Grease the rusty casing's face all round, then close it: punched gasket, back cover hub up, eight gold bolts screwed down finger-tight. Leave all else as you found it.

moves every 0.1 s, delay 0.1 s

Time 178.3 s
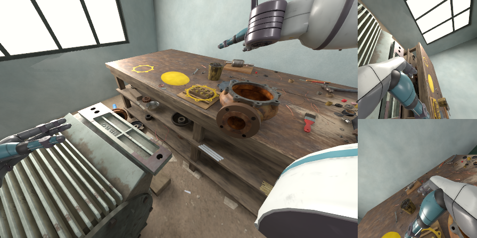C541 R566526414465544583593505536119t521486652i530630654m506630655e652486298 L410565314575500566563472428119t521513652i530370654m506370654e410640180 E462541

hold
R500501500
L500501500
Re501497503 Le504496496
Re501495504 Le507493494
R500500500e501493505 Le508490493
Re501494506 L500502500e509490492
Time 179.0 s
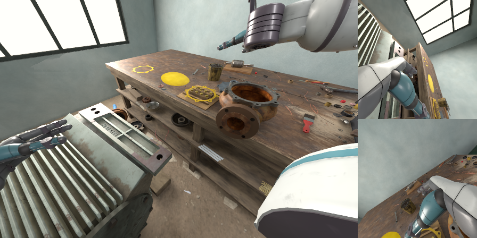C541 R565529414465544583593505536119t521486652i530630654m506630655e651487300 L409568315575499566563472428119t521513652i530370654m506370654e412640179 E462541

Re502493506 Le510488491
Re502492507 Le511486491
Re501491508 Le511485490
Re501491508 Le511484490
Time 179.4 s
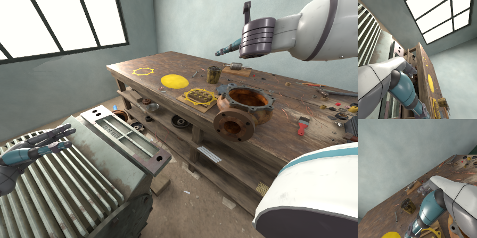C541 R564536416465544583593505536119t521486652i530630654m506630655e651491304 L408575316575499566563472428119t521513652i530370654m506370654e415642177 E462541

Re501491508 L501501500e511484491
Re501492507 Le511484491
Re501492507 Le511484492
Re501492507 Le510483492
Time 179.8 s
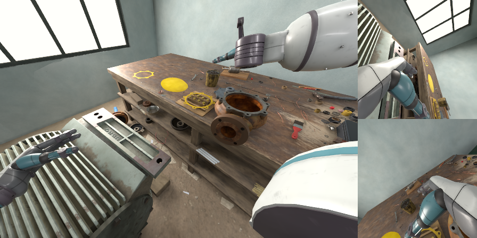C541 R563545417466544583593505536119t521486652i530630654m506630655e650496308 L407584318575499566563472428119t521513652i530370654m506370654e418644174 E462541

Re501492507 L500500500e510483492
Re501493507 Le509482493
R500500500e501494507 L500500500e510482493
Re501494506 Le509482494
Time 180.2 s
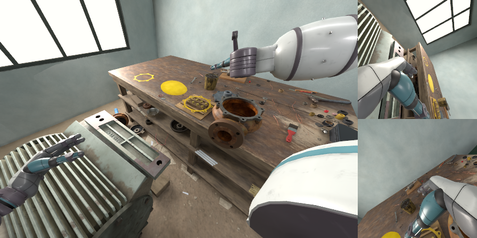C541 R561554419465544583593505536119t521486652i530630654m506630655e650502313 L406593320575499566563472428119t521513652i530370654m506370654e421646173 E462541

R500499501e501495505 L500500500e507485495
Re501496504 L500499500e505489497
R500499500e501497502 Le503492498
Re501498501
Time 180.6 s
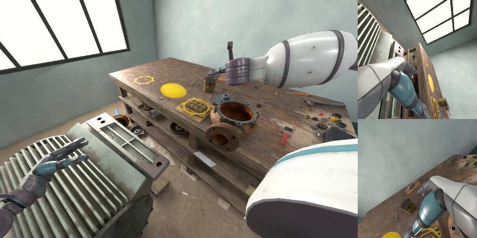C541 R560560421466544583593505536119t521486652i530630654m506630655e649507316 L405600321575499566564472428119t521513652i530370654m506370654e422648173 E462541

hold
hold
hold
Lm500501500
Li498500500m500515501
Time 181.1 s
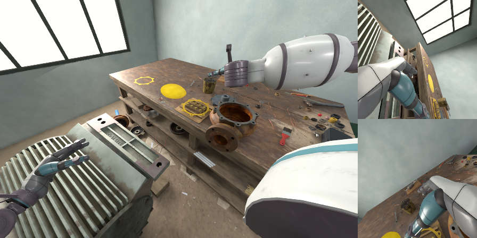C541 R560561421466544583593505536119t521486652i530630654m506630655e649508316 L404601321575499566564472428119t521514652i530370654m506370654e422648173 E462541

Li495500500m500553484
Li493500499m502570455
Li494500499m503554446
Lm502523460
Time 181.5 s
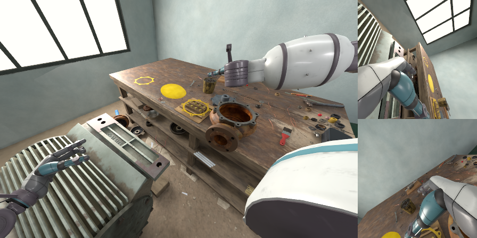C541 R560561421466544583593505536119t521486652i530630654m506630655e649508316 L404600321575499566564472428088t521514652i523371653m507440615e422648173 E462541

hold
Lm500502492
Lm500500494
hold
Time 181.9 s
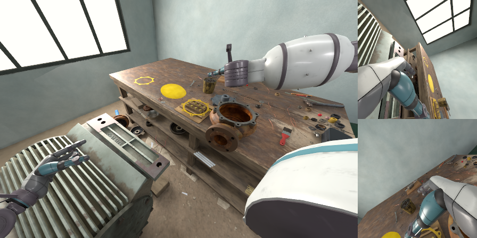C541 R560561421466544583593505536119t521486652i530630654m506630655e649508316 L404600321575499566564472428085t521514652i522371653m508446595e422648173 E462541

hold
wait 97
R500495500 L502495501501503503500t500499500i499505501
R500490500 L503489502502506506500t500496501i499511502
R500482500 L504480504503509510500t500493501i500514502
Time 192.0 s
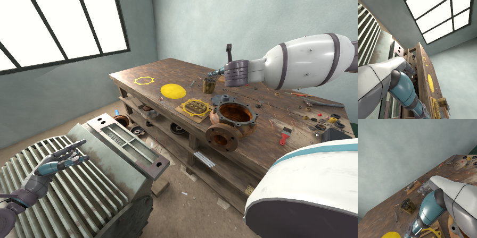C541 R560560421466544583593505536119t521486652i530630654m506630655e649507316 L405599321576501564562474426083t521513652i521374653m508445593e419647174 E462541

R499478500 L505476505503511513500t500491501i500513501
R498472500 L505473506503512514500t500490500i500511500
R496469499 L506473506504512514500t500489500i500511500
R493467499 L506473506504513515500t499489500i500511494
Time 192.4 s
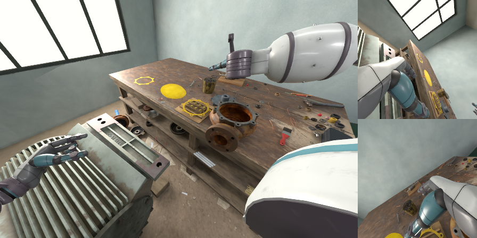C541 R560550421466544583593505536119t521486652i530630654m506630655e649504314 L407590323584512553554488417064t522502653i521390655m508445593e406641180 E462541

R489468499499500499500 L507474506504513515500t500489500i502511488
R486469499 L507475507504513515500t500490499i502510484
R484471500499500499500e495520517 L507477508504513514500t501490492i501503492e477481529
R481472500500500499500e492529524 L507477509504513514500t502489484i501503492e478480531
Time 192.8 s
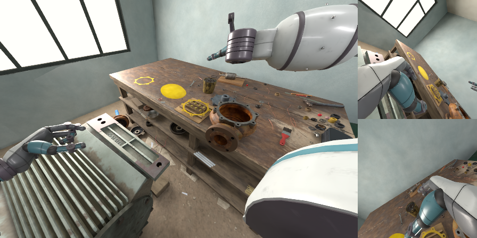C541 R555537420466546582593505536119t521486652i530630654m506630655e648508318 L411580325588528538539503408043t522488653i523406640m508445593e395633191 E462541

R480474500499500499500e488533528 L507480509504512514500t502490482e480480530
R483479500499500499500e487517522 L506484508503510512500t501495490i501502496
R486484499500500499500e489489510 L504488507502508510500i500501500
R487486498501500499500e489466501 L504490505502507508500t500498501i501503499m500501499
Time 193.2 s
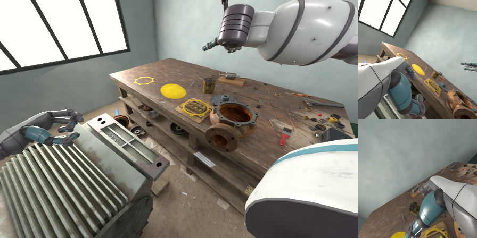C541 R548528420467548581594504535119t521486652i530630654m506630655e643514325 L413574328587542526522513403030t524477635i524408635m508445593e387625201 E462541

R486484497500500499500e485451497 L504490505503507508500t500499498i500501500m500501500
R481482498499500499500e480445497 L505490508503509511500t500501500i500499500
R477478499498500499500e476446498 L507487512504511514500t500500497
R474479499498500498500e474454501 L507488514504512515500i500499500
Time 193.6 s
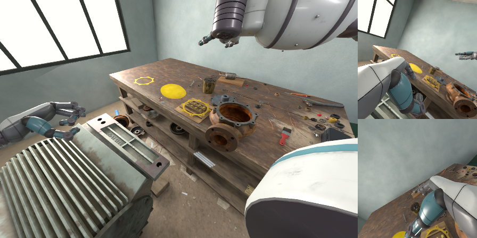C541 R541521420469548582594503534119t521486652i530630654m506630655e635493325 L415570331583553518509519402029t524477635i525408635m508446593e383619211 E462541

R474478499498500498500 L508490515504513514500
R475477498 L508491515504513514500
R476477498498500499500 L509493515504512515500
R479480498498500498500 L509495516504512515500
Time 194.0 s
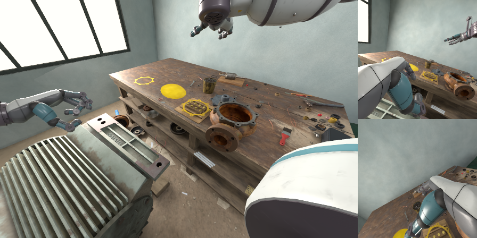C541 R531512419470551581594501534119t521486652i530630654m506630655e624478326 L418567336573568507486524404029t524476633i525408635m508446593e380609223 E462541

R482483498 L509497517504512515500
R487488499 L508499518504512515500
R492492500 L509500519504512515500
R497497500 L510502520504513515500
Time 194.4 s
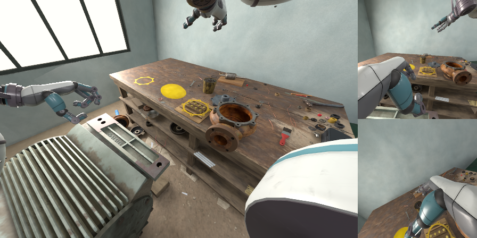C541 R524506418472553580594500533119t521486652i530630654m506630655e618470325 L420567343558581500465525410029t524476633i525408635m508446593e379600236 E462541

L510505521504513515500
L509506521504512515500
L509507521504512515500
L509507520504512515500
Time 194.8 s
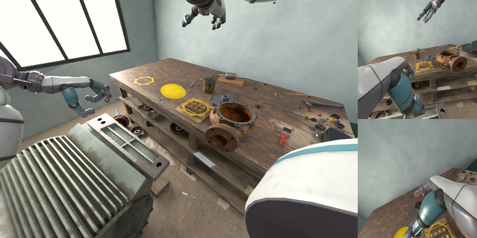C541 R524505418471553580594500533119t521486652i530630654m506630655e618470325 L423569351540592496445520419029t524476633i525408635m508446593e380592247 E462541

L509507521504512515500
L509507521504512515500
L509507520505513515500
L509507520505513515500
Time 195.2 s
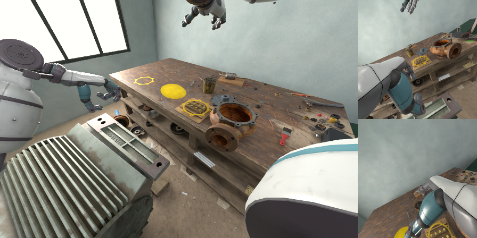C541 R524505418471552580594500534119t521486652i530630654m506630655e618470325 L426573360519598495428511431029t524476633i525408635m508446593e383584257 E462541

L508506518504511513500
L507505515503508511500e504484514
L504504510502506507500e500487507
L502501505502503504500e499491503
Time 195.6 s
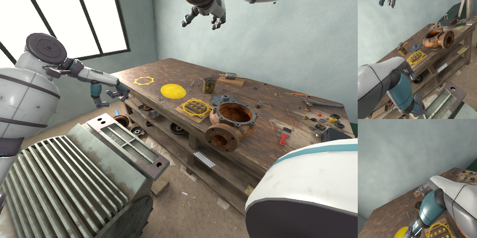C541 R524505418471552580594500534119t521486652i530630654m506630655e618470325 L428575366502600499418501443029t524476633i525408635m508446593e385577263 E462541

L500501501501501501500
L500500499
R500500500
hold
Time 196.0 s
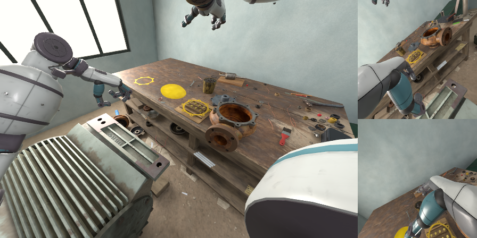C541 R524506418471552580594500534119t521486652i530630654m506630655e618470326 L428576367500600500417500444029t524476633i525408635m508446593e385577263 E462541

Le493491497
Le483478492
L500500500e478469489
Le478466487
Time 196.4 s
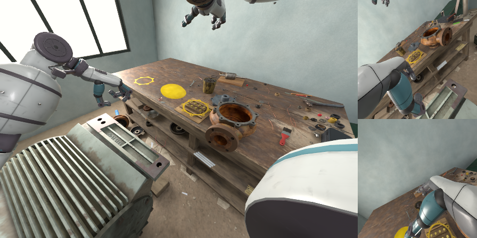C541 R524505418471552580594500534119t521486652i530630654m506630655e618470325 L428576367499600500417499444029t524476633i525408635m508446593e379569260 E462541

Le481465488
Le483464489
L500501499e485464490
L500501499500501500500e487463490
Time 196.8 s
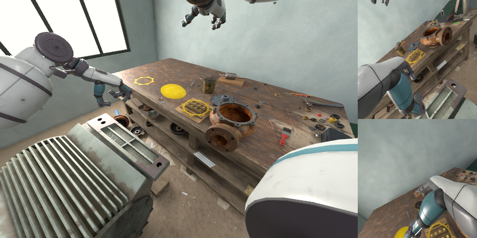C541 R524505418471552580594500534119t521486652i530630654m506630655e618470326 L429576367499600500417499444029t524476633i525408635m508446593e372555256 E462541

Le490464492
L500500500500500499500e491463491
Le493463492
L499500499e495462493
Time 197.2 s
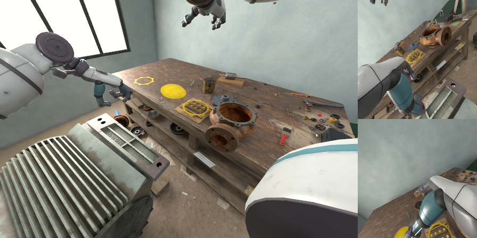C541 R524505418471552580594500534119t521486652i530630654m506630655e618470325 L429576367499600500417499444029t524476633i525408635m508446593e369540253 E462541

L499500499e497463493
Le499464494
L500500500
hold
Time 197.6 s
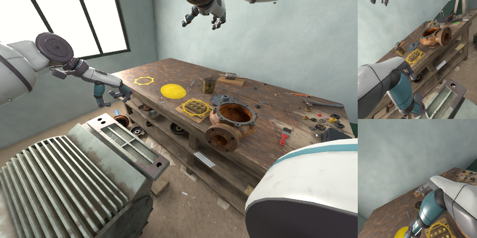C541 R524505418471552580594500534119t521486652i530630654m506630655e618470326 L428576367500600500417500444029t524476633i525408635m508446593e369527251 E462541

hold
hold
hold
hold
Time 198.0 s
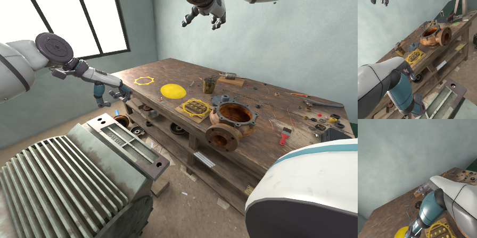C541 R524505418471552580594500534119t521486652i530630654m506630655e618470325 L428576367500600500417500444029t524476633i525408635m508446593e369527251 E462541

B500500499
B501501494
B502502486
B504503478
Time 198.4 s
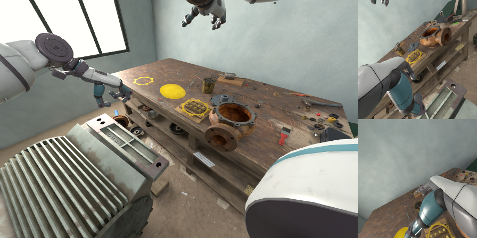C541 R524505418471552580594500534119t521486652i530630654m506630655e618470326 L428576367500600500417500444029t524476633i525408635m508446593e368527251 E462541

B505503470
B507504462
B508505455
B509506448
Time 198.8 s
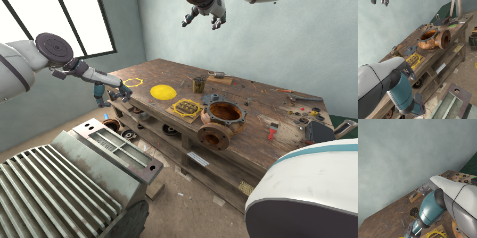C541 R524505418471552580594500534119t521486652i530630654m506630655e618470325 L428576367500600500417500444029t524476633i525408635m508446593e368527251 E462541

B509506442
B511507435
B512507430
B513508425
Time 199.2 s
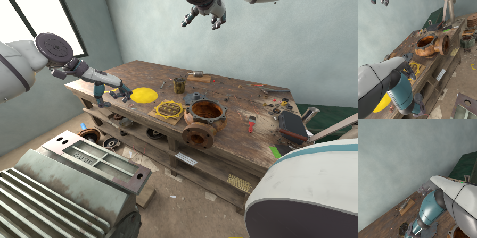C541 R524505418471552580594500534119t521486652i530630654m506630655e618471326 L428576367500600500417500444029t524476633i525408635m508446593e368527251 E462541

B513508421
B514509418
B515509415
B515510412
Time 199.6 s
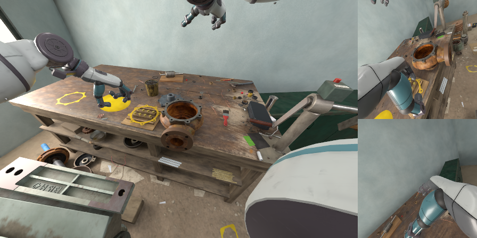C541 R524505418471552580594501534119t521486652i530630654m506630655e618471325 L428576367500600500417500444029t524476633i525408635m508446593e368527251 E462541

B515509410
B516509410
B516509411
B515510411
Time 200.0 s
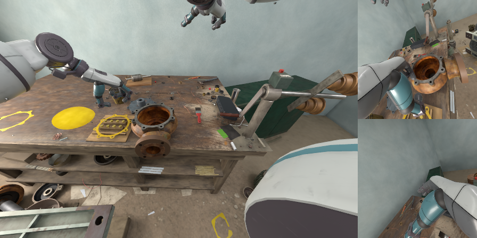C541 R524505418471552580594501534119t521486652i530630654m506630655e618471325 L428576367500600500417500444029t524476633i525408635m508446593e368527251 E462541

B515509412
B515509415
B514509418
B513509422
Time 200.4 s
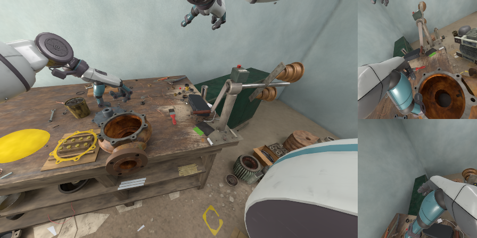C541 R524505418471552580594501534119t521486652i530630654m506630655e618471325 L428576367500600500417500444029t524476633i525408635m508446593e368527251 E462541

B513508426
B512507431
B511507436
B510506442
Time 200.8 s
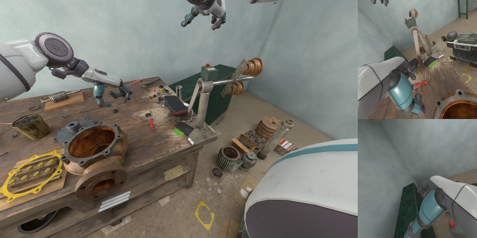C541 R524505418471552580594501534119t521486652i530630654m506630655e618471325 L428576367500600500417500444029t524476633i525408635m508446593e369527251 E462541

B509506449
B507505456
B506504463
B505503471
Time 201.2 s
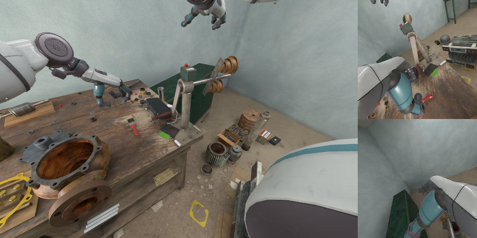C541 R524505418471552580594501534119t521486652i530630654m506630655e618471325 L428576367500600500417500444029t524476633i525408635m508446593e369527251 E462541

B504502479
B502501487
hold
hold
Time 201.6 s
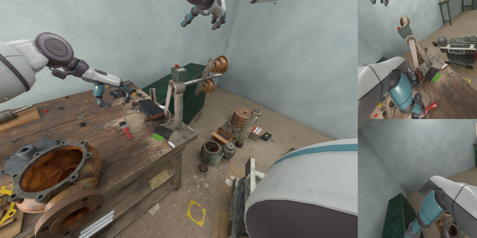C541 R524506418471552580594501534119t521486652i530630654m506630655e618470325 L428576367500600500417500444029t524476633i525408635m508446593e368527251 E462541

hold
hold
hold
hold
E508500
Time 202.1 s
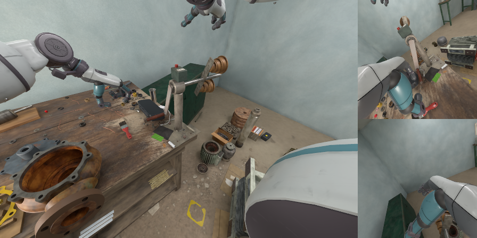C541 R524505418471552580594500534119t521486652i530630654m506630655e618470325 L428576367500600500417500444029t524476633i525408635m508446593e368527251 E462541

E530499
E562497
E597495
E627494
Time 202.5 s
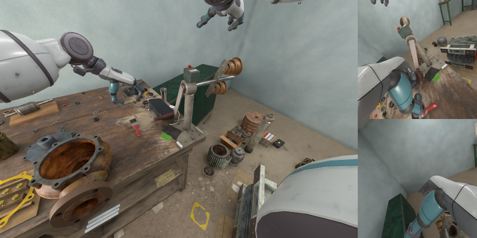C541 R559506410487552584599500515119t521486652i530630654m506630655e633471301 L455576378500600500408500461029t524476633i525408635m508446593e374527276 E473541

E647493
E657493
E653493
E638493
